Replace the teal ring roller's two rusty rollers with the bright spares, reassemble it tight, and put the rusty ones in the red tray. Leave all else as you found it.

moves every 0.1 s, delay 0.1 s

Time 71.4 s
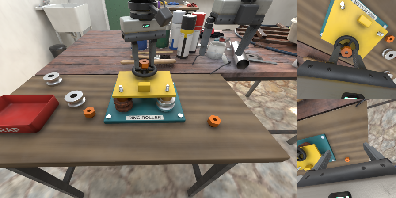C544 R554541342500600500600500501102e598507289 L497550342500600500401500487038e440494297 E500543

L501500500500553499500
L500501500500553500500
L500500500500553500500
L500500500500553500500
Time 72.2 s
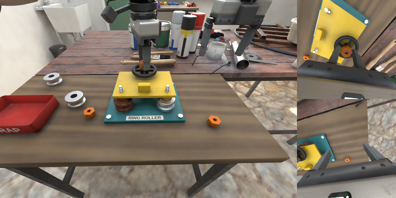C544 R554541343500600500600500501102e598507289 L497550342500600500491500600038e438502301 E500543

L500500500500553500500
L500500500500553500500
L500500500500552500500
L500500500500552500500e500504501
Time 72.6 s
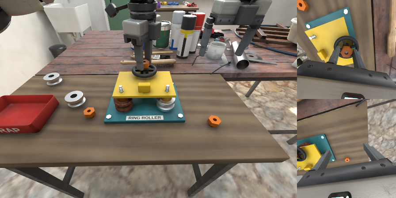C544 R554541342500600500600500501102e598507289 L497550342500600500566500575038e437505303 E500543

L500500500500553500500
L500500500500553500500
L500500500500553500500
L500500500500553500500
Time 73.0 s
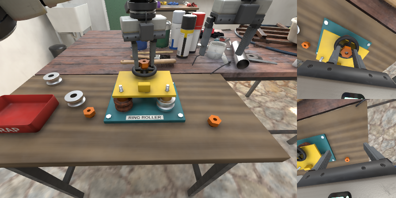C544 R554541343500600500600500501102e598507289 L497550342500600500600500505038e437508304 E500543

L500500500500541500500
L500500500500519500500
hold
hold
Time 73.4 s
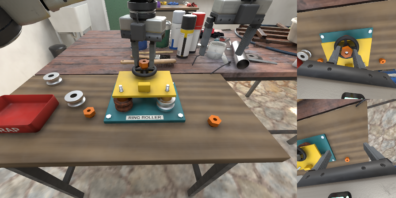C544 R554541343500600500600500501102e598507289 L497550342500600500595500468038e437509304 E500543

L500500500500500500461
hold
hold
hold
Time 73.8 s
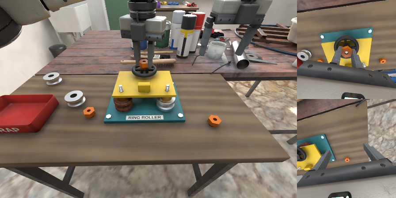C544 R554541343500600500600500501102e598507289 L497549342500600500595500468028e437509304 E500543

L500500500500488500500
L500500500500468500500e500493498
L500500500500454500500
L500500500500450500500
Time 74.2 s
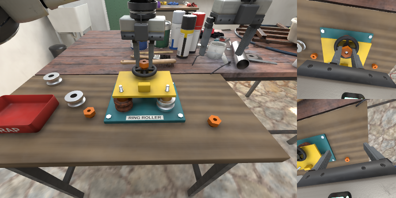C544 R554541343500600500600500501102e598507289 L497550342500600500600500509028e437507304 E500543

L500500500500449500500
L500500500500449500500
L500500500500449500500
L500500500500449500500
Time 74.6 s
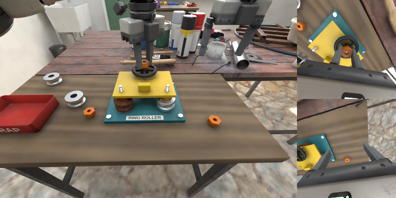C544 R554541343500600500600500501102e598507289 L497550342500600500565500576028e437505303 E500543

L500500500500449500500e502491496
L500500500500449500500
L500500500500449500500
L500500500500449500500
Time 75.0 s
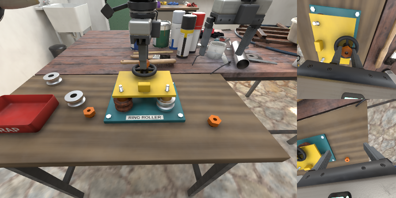C544 R554541343500600500600500501102e598507289 L497549342500600500493500600028e438501301 E500543

L500500500500449500500
L500500500500449500500
L500500500500449500500e503490495
L500500500500449500500
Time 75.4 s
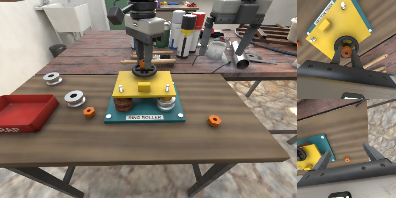C544 R554541343500600500600500501102e598507289 L497549342500600500425500566028e439498300 E500543

L500500501500450500500
L500500501500450500500
L500500501500449500500
L500500501500449500500
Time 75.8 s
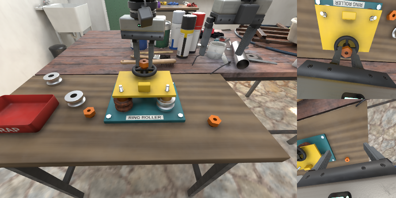C544 R554541343500600500600500501102e598507289 L497549342500600500400500495028e440495298 E500543

L500500501500449500500e505489493
L500500501500449500500
L500500501500449500500
L500500501500449500500
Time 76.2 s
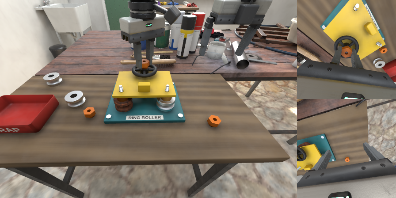C544 R554541343500600500600500501102e598507289 L497549342500600500432500427028e442491295 E500543

L500500501500449500500
L500500500500449500500
L500500500500449500500
L500500500500449500500
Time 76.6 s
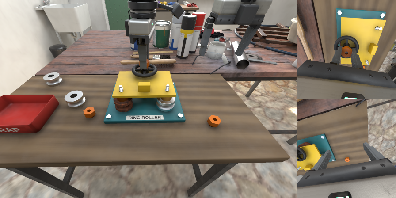C544 R554541343500600500600500501102e598507289 L497549342500600500503500400028e445487293 E500543

L500500500500461500500
L500500500500482500500
hold
hold
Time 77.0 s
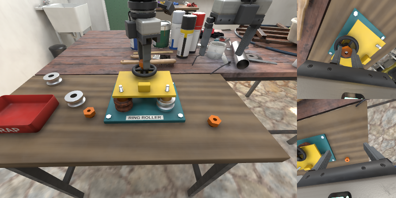C544 R554541343500600500600500501102e598507289 L497549342500600500538500408028e446486291 E500543

L500500500500500500510
hold
L500500500500504500500
L500500500500522500500e498501501
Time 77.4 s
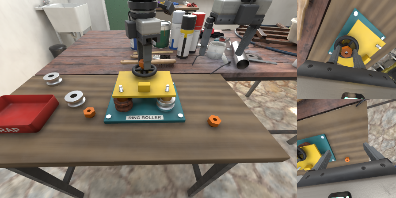C544 R554541343500600500600500501102e598507289 L497549342500600500536500407038e446486291 E500543

L500500500500542500500
L500500500500551500500
L499500501500553500500
L499500501500553500500
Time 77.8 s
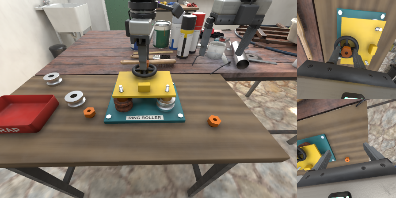C544 R554541343500600500600500501102e598507289 L497549342500600500466500406038e443489294 E500543

L500500500500553500500
L500500500500552500500
L500500500500552500500
L501501500500553500500
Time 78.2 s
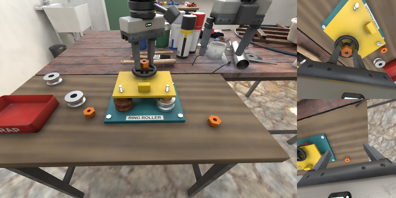C544 R554541342500600500600500501102e598507289 L497549342500600500409500459038e441493297 E500543

L500501500500553500500e496506503
L500500500500553500500
L500500499500553500500
L500500500500553499500
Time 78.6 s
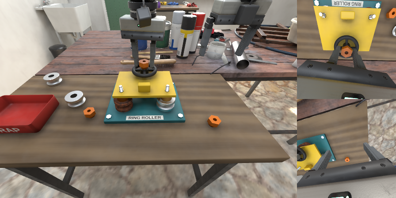C544 R554541343500600500600500501102e598507289 L497549342500600500407500538038e439497299 E500543

L500500500500552500500
L500500500500552500500
L500500500500553500500
L500500500500553500500
